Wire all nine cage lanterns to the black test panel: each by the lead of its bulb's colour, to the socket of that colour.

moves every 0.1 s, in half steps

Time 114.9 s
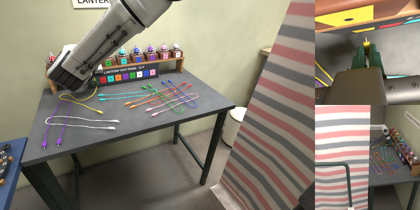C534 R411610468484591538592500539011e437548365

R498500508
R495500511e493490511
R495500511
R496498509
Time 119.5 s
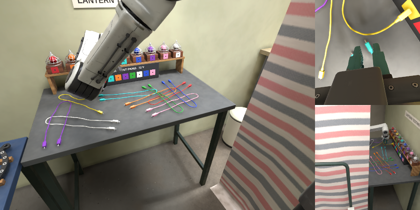C534 R421604452462593502504499600022e446557366

R509532496498456500500
R504528499500464500500
R504524501500476500500
R502520502500486500500
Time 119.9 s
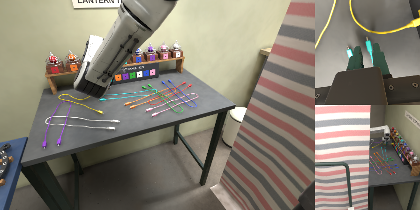C534 R422610452463593493481500598022e449558372

R500512502
hold
hold
R502512500500498498500
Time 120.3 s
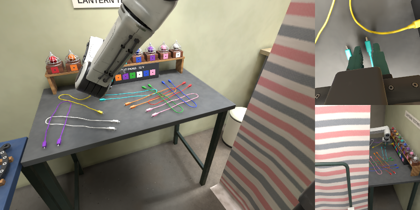C534 R422612452463593492479500598022e450559373

R502524500500496498500
R504532501500494500500
R502534500500494502500
R502528500500496500500
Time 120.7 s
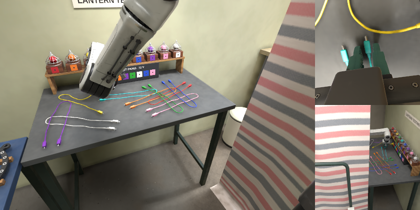C534 R423619452464593490475501597022e452560374

R500518500
R500508500
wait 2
R500500500500500500478
hold
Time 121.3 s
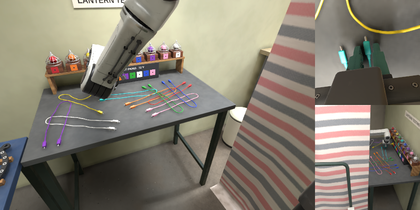C534 R423620452464593491475500597022e453561374

hold
hold
hold
hold
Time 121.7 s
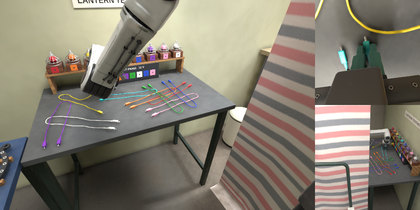C534 R423620452464593491475500597011e453561375

hold
hold
R500482500e490494498
R502464500500504500500e485490494
R502454502500518500500e483490486
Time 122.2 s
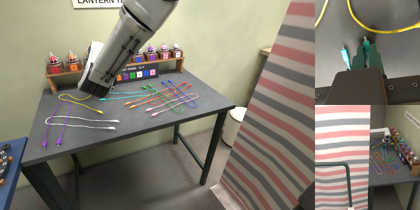C534 R423616453464593492478500598011e451560374

R503454507500536502500e483490478
R506454512500552502500e478488472
R509456516500562500500e476484470
R512462519500564500500e476484472
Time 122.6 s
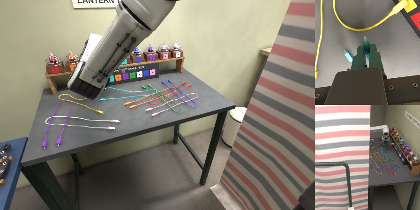C534 R424606455463592507517500598011e447557369

R515468524500564500500e474482478
R522478530500566500500e477482484
R527488535500566500500e482482490
R526500537500566500500e485484494
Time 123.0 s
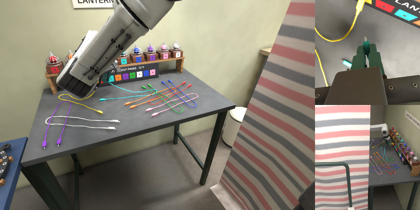C534 R429602462470592523562500579011e442553365

R526508539502564500500e485484501
R522512540502560500500
R517516541502554500500
R509524541500542500500
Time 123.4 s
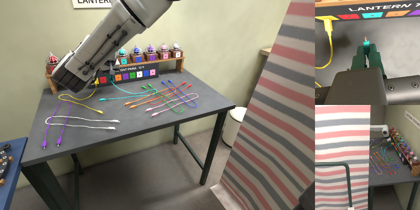C534 R433606471482592534589500546011e439550367

R501526541500526500500
R498524534500512500500
R499520524
R499510512
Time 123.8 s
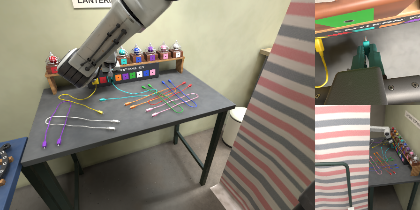C534 R433611477485592535592500539011e440549373

hold
hold
R497498505
R495498511
R495498513
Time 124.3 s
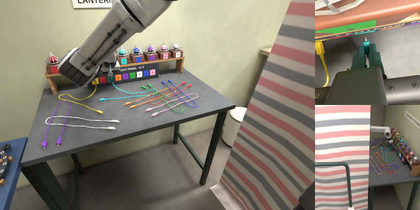C534 R432610479485592536592500539011e440548375

R496500509
R494500509
R495498511
R495498513502500500500
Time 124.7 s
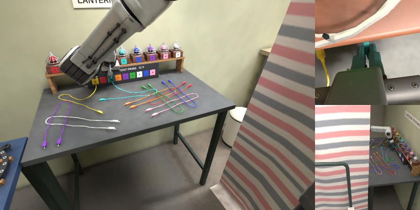C534 R431611481485592535592500539011e440548377

R492500517
R492500519
R492500519
R491500521
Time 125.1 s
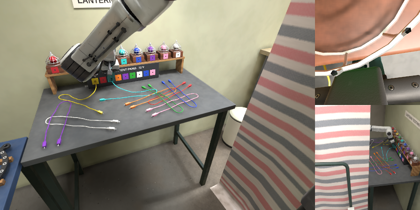C534 R431610482486593534592500539011e440547379

hold
hold
R496500509
R500500502506500501511e496500489
hold
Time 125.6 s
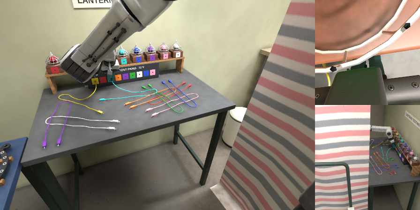C534 R431610482485593535592500539011e440547379

R500498502
hold
hold
hold
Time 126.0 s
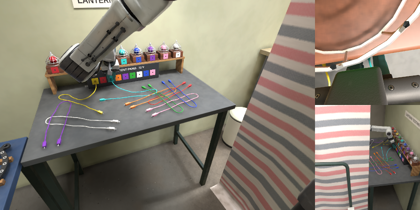C534 R431610482485592536592500538022e440547378

hold
hold
R504486491
R509472479500498500500
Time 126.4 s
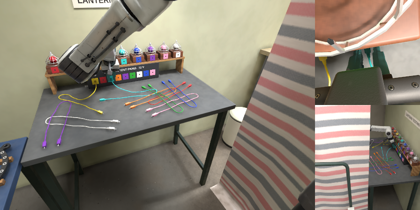C534 R431608481485592536592500539022e439547377

R517462463500490500500
R524464448500480500500
R526474438500464500500
R527484434498450500500
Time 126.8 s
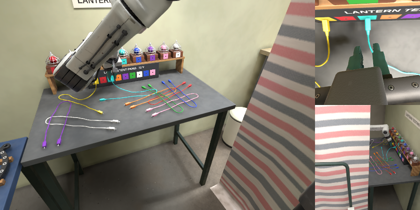C534 R436602469478592533583499556022e440550368

R527492436498440500500e522530474
R526496440498438500500e526530483
R525498444498438500500e531532491
R529498447498438500500e533532497
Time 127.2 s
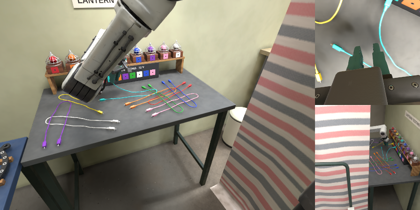C534 R442601457467592520550499586022e445557364

R530500447498436500500e537532500
R532500450500436500500e540532503
R533500452500438500500e542532505
R535502453498440500500e539528507
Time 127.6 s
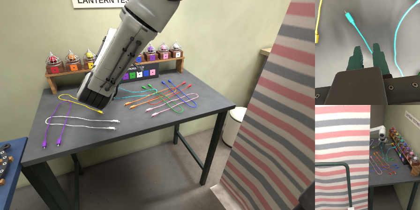C534 R449601446462592503506499600022e454563364

R536504459498446500500e502500511
R535506465500452500500e447456519
R530510466500454500500e427438524
R531516462498452498500e446448522
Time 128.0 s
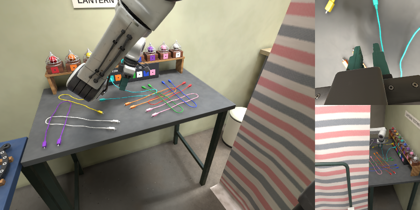C534 R456603438463592490470499596022e447558367

R535524463498454498500e474472517
R531530470500460498500e496494507
R526532477500468498500e508508500
R516530483500480500500e509508498
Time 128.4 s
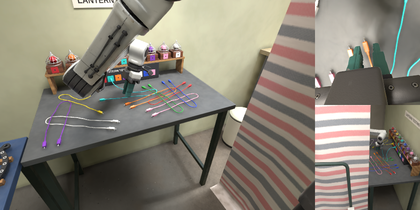C534 R462609432468593480446499584022e445555369

R510524490498490500500e504504499
hold
R502502500500498500500
hold
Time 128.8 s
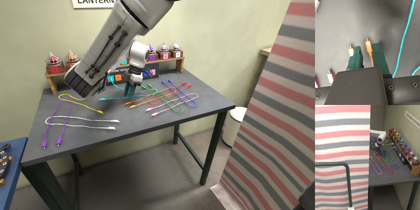C534 R463611432469593479443500582022e445556369

hold
R500512500502498498500
R500524500503496495500
R500532500503494495500
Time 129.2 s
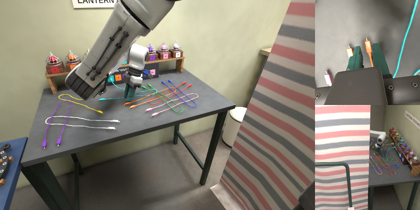C534 R463615432471594479441500581022e446557368

R502534500503492495500
R502530500e507506495
R500520502
R500510500
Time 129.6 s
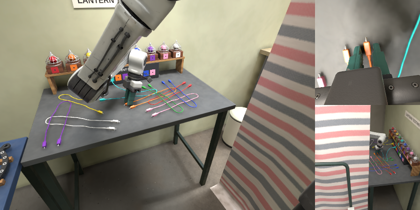C534 R463620432474594479439500579022e448559366

hold
hold
R500498500500500500478
hold
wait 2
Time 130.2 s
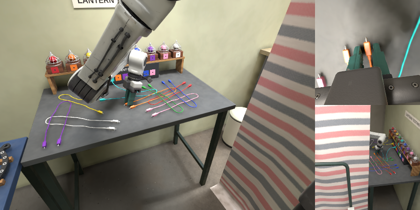C534 R463621432474594480439500579018e448559366

hold
hold
hold
hold
R499484504
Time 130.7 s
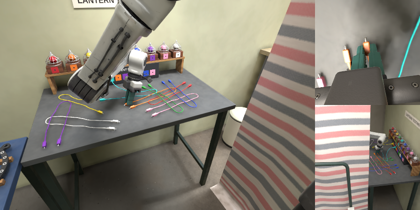C534 R463621432474594480439500579011e448559366

R496466507500502500500
R492456517500516500500
R488454526500534500500e457454527
R481458537500550502500e444432538
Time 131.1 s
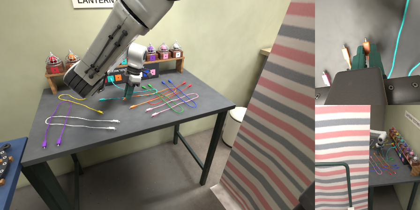C534 R461612435471594483449500586011e443554370

R477464546500558502500e450434538
R478474550500562502500e464446531
R478480550500564502500e470454522
R481486549500564502500e474456517
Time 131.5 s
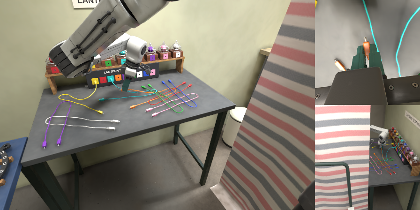C534 R457606446465594497492500600011e435541377

R481490549502564502500e477458511
R481492549502564502500e483470502
R481494549502564502500e486476499
R482496551502564502500e484472500
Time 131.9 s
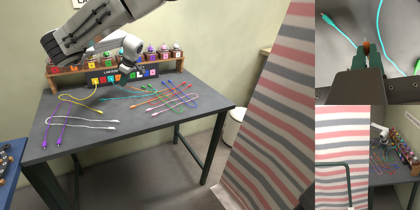C534 R452605456466593514539500592011e431534378

R482498551502564502500e483466504
R482500551502564502500
R482502553502562500500
R482506553502558500500
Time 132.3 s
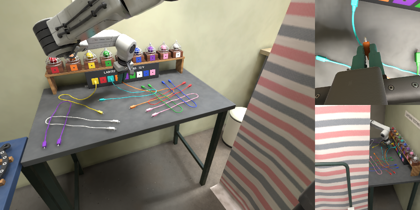C534 R449605468475592529576500565011e428527379

R482510553502552500500
R483516549502538500500e503490523
R483520545502524500500e508496528
R486520536
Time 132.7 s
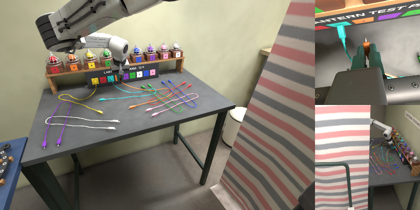C534 R445608479484592536592500540011e428525384

R490516524
R495510511500500500500
hold
hold
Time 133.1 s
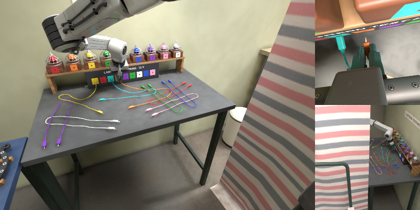C534 R443611482485592536592500539011e430527387

hold
R497500503
R493498511
R495498511
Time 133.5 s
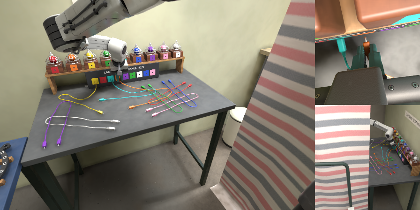C534 R443611483485592536592500539011e430527387

R496498509
R496500509
R495500511
R495498513
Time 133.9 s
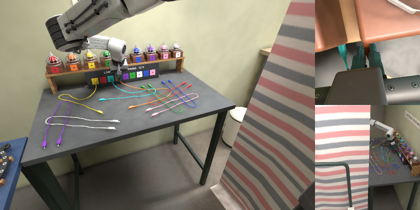C534 R442611485485592536592500539011e431527389

R492498517
R492498519
R492498517
R492500519
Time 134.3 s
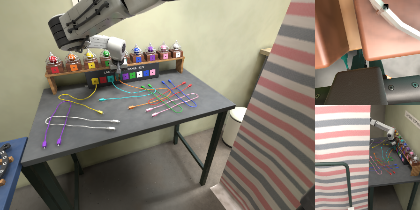C534 R441611486486593534592500539011e432527391

hold
hold
R496500509
R500500502507500504511
R500500500
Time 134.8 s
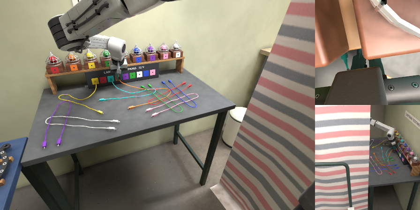C534 R441611486485593535592500538011e432527391

hold
hold
hold
hold
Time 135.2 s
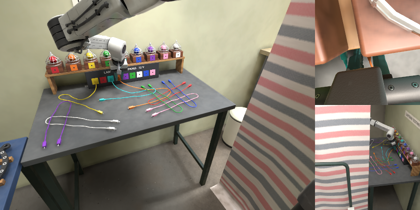C534 R441611487485592536592500539022e431527390

hold
hold
R504482493e491486494
R510466482e483476486
